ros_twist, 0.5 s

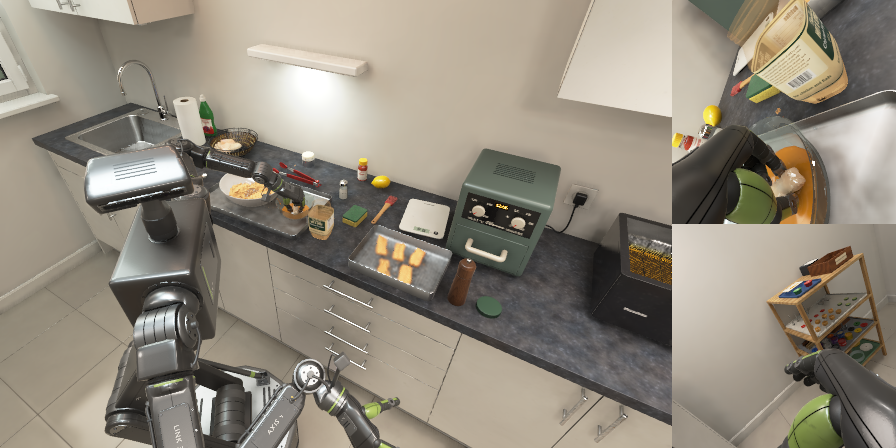R 487 -419 110, 90 -4 -43, -4 -100 0, 96, tips 15 -12 123, 21 106 124, 4 106 126, -13 107 121, -27 101 104. L 350 472 31, 5 20 -98, -99 16 -1, 4, tips 15 -33 125, 16 -60 126, 7 -43 73, -10 -41 64, -21 -40 58. Base. Camera 290 -697 911, 15 76 -63, 98 -18 1

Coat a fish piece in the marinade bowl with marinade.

right_twist: {linear: {x: 0.000, y: 0.000, z: 0.000}, angular: {x: 0.00, y: 0.00, z: 0.00}}
right_gripper: {position: 0.096}
right_thumb: {thumb_x: 0.000, thumb_y: 0.000, thumb_z: 0.000}
right_index: {index_x: 0.000, index_y: 0.000, index_z: 0.000}
right_middle: {middle_x: 0.000, middle_y: 0.000, middle_z: 0.000}
right_ring: {ring_x: 0.000, ring_y: 0.000, ring_z: 0.000}
right_little: {little_x: 0.000, little_y: 0.000, little_z: 0.000}
left_twist: {linear: {x: 0.000, y: 0.000, z: 0.000}, angular: {x: 0.00, y: 0.00, z: 0.00}}
left_gripper: {position: 0.022}
left_thumb: {thumb_x: 0.000, thumb_y: 0.027, thumb_z: 0.001}
left_index: {index_x: -0.003, index_y: -0.024, index_z: 0.000}
left_middle: {middle_x: 0.000, middle_y: 0.000, middle_z: 0.004}
left_ring: {ring_x: 0.000, ring_y: 0.002, ring_z: 0.002}
left_little: {little_x: 0.000, little_y: 0.000, little_z: 0.000}
cmd_vel: {linear: {x: 0.000, y: 0.000}, angular: {z: 0.000}}
